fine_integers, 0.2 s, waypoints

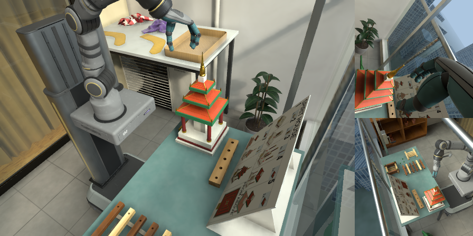R 440 47 428, -1 0 -100, 70 71 -1, 50, tips 13 8 105, 18 70 106, 4 71 106. Camera 784 -498 708, -44 62 -66, 85 52 -8
43986,4670,42769,-11866,-28942,48,4969,1261,795,10497,1799,6994,10579,369,7054,10550

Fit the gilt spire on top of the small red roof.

42165,906,40885,-11864,-28936,226,4996,1266,775,10496,1805,7016,10579,373,7069,10549
